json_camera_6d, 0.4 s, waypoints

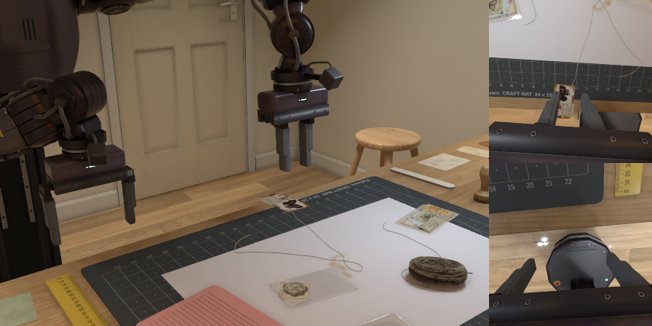R -239 99 829, 2 94 33, -83 20 -53, 110. L 85 -3 872, 6 96 28, -85 20 -49, 32. Camera 1135, -3 -94 -33
{"right": {"position": [-0.239, 0.099, 0.829], "rotation": [0.564, 0.262, -0.783, -0.825, 0.205, -0.526], "gripper": 0.110}, "left": {"position": [0.085, -0.003, 0.872], "rotation": [0.524, 0.211, -0.825, -0.850, 0.195, -0.490], "gripper": 0.032}}

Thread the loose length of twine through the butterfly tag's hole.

{"right": {"position": [-0.239, 0.099, 0.828], "rotation": [0.564, 0.261, -0.784, -0.826, 0.205, -0.526], "gripper": 0.110}, "left": {"position": [0.055, -0.027, 0.935], "rotation": [0.559, 0.258, -0.788, -0.829, 0.205, -0.521], "gripper": 0.032}}
